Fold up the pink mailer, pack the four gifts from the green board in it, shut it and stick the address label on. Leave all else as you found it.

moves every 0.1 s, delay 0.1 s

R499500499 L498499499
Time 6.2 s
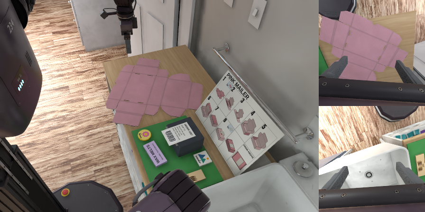C547 R505670293500600500489500599110e452584245 L464661492500600500489500599110e399554490

B499502500
B498506498
B496512496
B494518494
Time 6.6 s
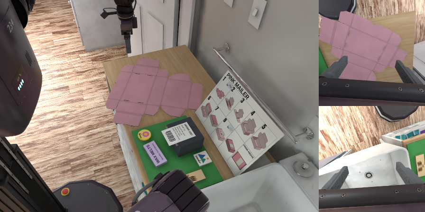C547 R504670294500600500489500599110e451584246 L464661493500600500489500599110e399554492

B492524493
B491530492
B489535490
R499498502 B487540488
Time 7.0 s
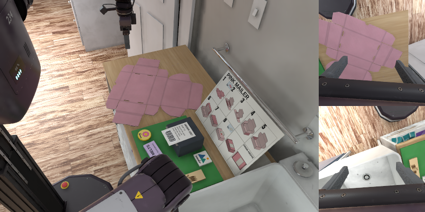C547 R497670302500600500492500600110e445584254 L462661502500600500492500600110e397554501

B486544487
B485549486
B484552484
B483556483
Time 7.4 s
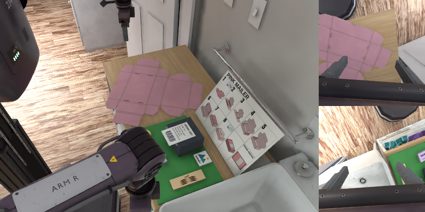C547 R486670317500600500496500600110e432584271 L459661518500600500496500600110e395554519

B482558483
B481561482
B480562482
B480563481
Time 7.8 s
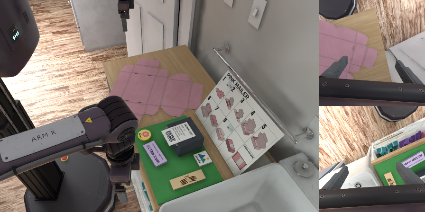C547 R473670337500600500501500600110e417584293 L457661539500600500501500600110e393554543

B480564481
B480565481
B480563481
B481562482
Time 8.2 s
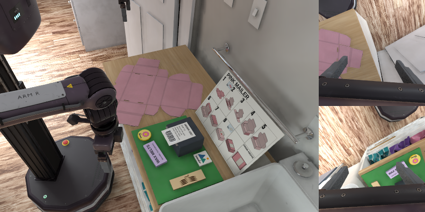C547 R460670359500600500507500600110e401584318 L456661562500600500507500600110e392554569

B481561482
B482558483
R499500499 B483555483
B484551485
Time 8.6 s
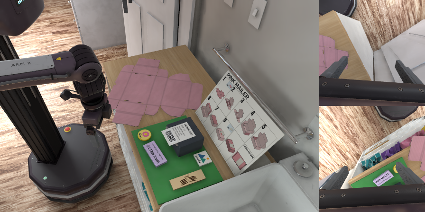C547 R449669381500600500512500599110e388584343 L456661584500600500512500599110e393554595

B485548486
B486544487
B487539488
B489534490
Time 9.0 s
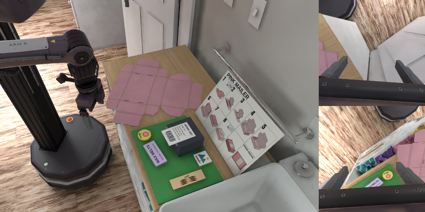C547 R441670398500600500517500599110e379584364 L457661601500600500517500599110e394554615

B491529492
B493523493
B495517495
B496511496
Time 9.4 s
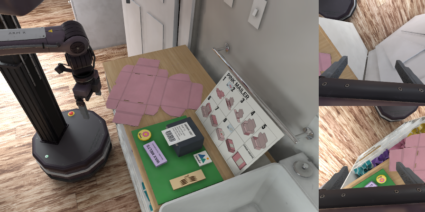C547 R437669408500600500519500598110e373584377 L458661610500600500519500598110e396554627

B498505498
hold
hold
hold
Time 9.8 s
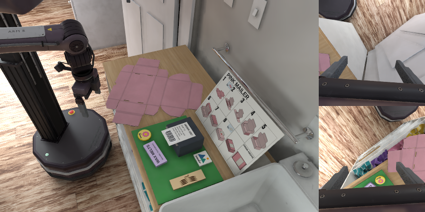C547 R436670409500600500520500598110e372584380 L458661611500600500520500598110e396554630

hold
hold
hold
hold
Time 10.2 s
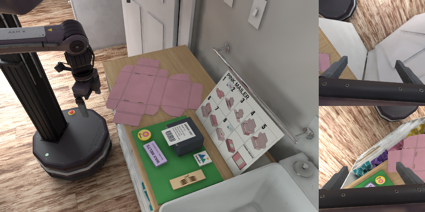C547 R437670410500600500520500598110e372584380 L458661612500600500520500598110e396554630

hold
hold
R499502500 L498501500
R499507500e502508501 L498507500e502508500
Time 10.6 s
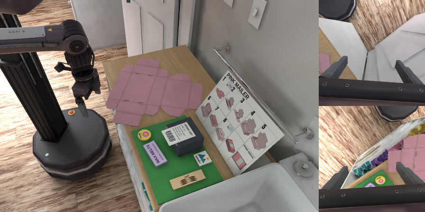C547 R437670409500600500520500598110e372584380 L458661611500600500520500598110e396554630

R499514500e502515501 L498514500e502515500
R499520500e502519501 L498520500e503520499
R499523500e502521501 L498522500e503522499
R499521499e502521501 L498520500e502522500
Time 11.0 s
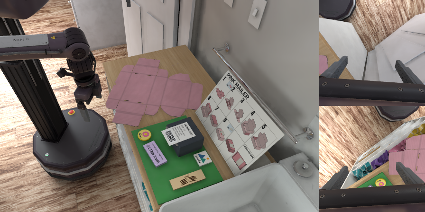C547 R437677410500600500520500598110e372590380 L458669612500600500520500598110e396560630

R498518499e502519501 L498517500e501519500
R498517500e502518500 L498516500e502518499
R498518500e502520500 L498518500e502519499
R499521499e502522501 L498520500e502521499
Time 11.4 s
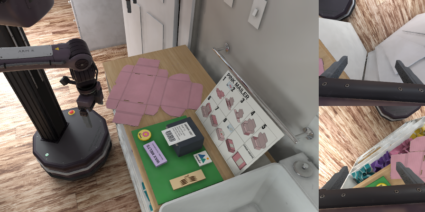C547 R436686410500600500520500598110e372598380 L458677612500600500520500598110e396569630

R499521499e502522501 L498520500e502521500
R499518500e502519501 L498517500e501519500
R499516500e502518501 L498515500e501517499
R499518500e502520501 L498517500e502519499
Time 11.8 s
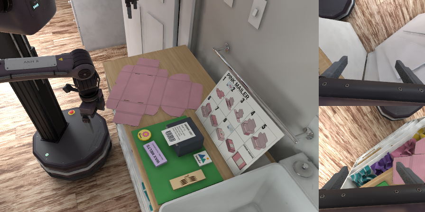C547 R437695410500600500520500598110e372607380 L458686612500600500520500598110e396577630

R499518500e502520501 L498518500e502520499
R499517500e502519500 L498517500e501519499
R499514500e501519500 L498513499e500518499
R499508499e500514500 L498507500
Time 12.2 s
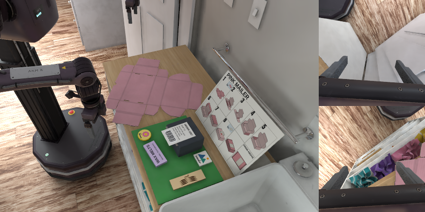C547 R436703410500600500520500598110e372616380 L458694612500600500520500598110e396586630

Re503504501
hold
hold
hold
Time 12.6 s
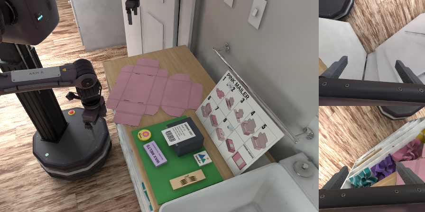C547 R437704409500600500520500598110e372618380 L458695612500600500520500598110e396588630

hold
hold
L499500499
L499501497498500499500
L499502496496501499500
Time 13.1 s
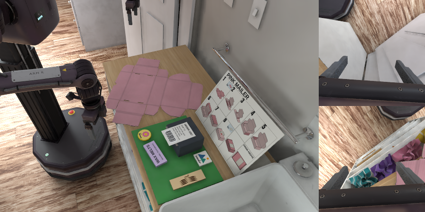C547 R437704409500600500520500598110e372618380 L458696611500600500520500598110e396589630

L499503494495501498500e495509504
L499504492495501498500e494512505
L501505489494502498500e495515505
L502507485492503497500e495520505
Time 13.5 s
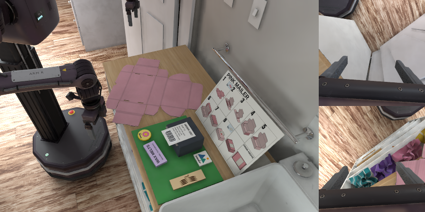C547 R436704409500600500520500598110e372618380 L459697608502600492521507597110e394592631

L504507480490503496500e494523505
L505507475489504495500e495525504
L507508470488506495500e497528504
L509508464488507494500e500532503
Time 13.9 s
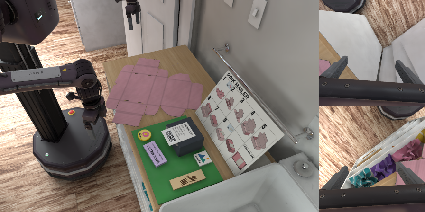C547 R437704409500600500520500598110e372618380 L461701599507597476528521594110e391600633

L509508459487509494500e503536500
R499499500 L509506455488513493500e506535497
L507507451489516493500e509534494
L506506446489519492500e513533491
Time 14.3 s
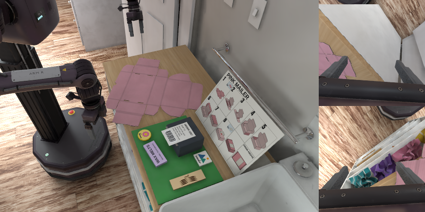C547 R437704410500600500520500598110e372618380 L466705580510590457545534582110e392614633

L507503441489521490500e520533487
L506501438490523489500e523530484
L503499436492526488500e527525481
L500497437493529487500e531520478
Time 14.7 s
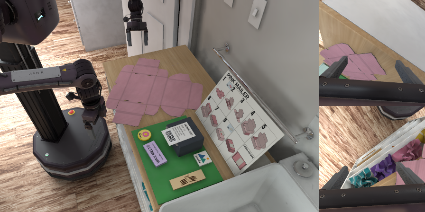C547 R436704410500600500520500598110e372618380 L469706554505581441575536556110e399627628

L496497439495532486500e534515475
L493496442496534484500e535510473
L491495446498535483500e536504471
L490495451499536482500e536498470
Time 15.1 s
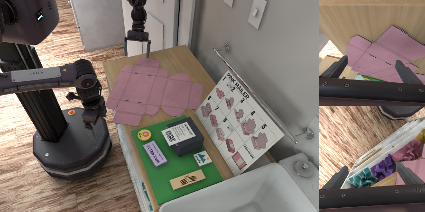C547 R437704409500600500520500598110e372618380 L467705527491576436598519509110e413634618

L491495458500536482500e536493468
L492494464501536481500e534487468
L493494471503536481500e532482467
L496494478504535482500e529479467
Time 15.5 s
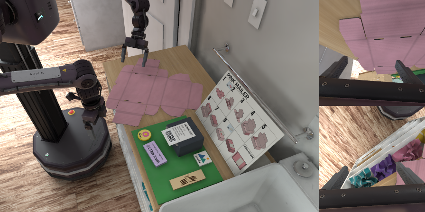C547 R436704409500600500520500598110e372618380 L464703509480581445589492455110e428630605

L499494485505534483500e526475467
L502494491506532483500e522473469
L506493496507530484500e518471470
L509493501508528485500e515471471
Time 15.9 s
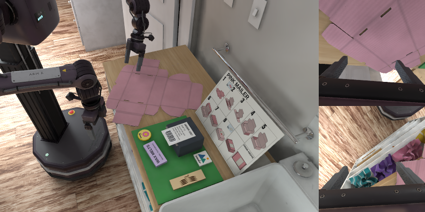C547 R436704409500600500520500598110e372618380 L464701503478590463552478417110e439620591

L512492505508526486500e511471474
L513492508508524488500e508474476
L514490510509521489500e506473477
L515489510509518490500e504475478
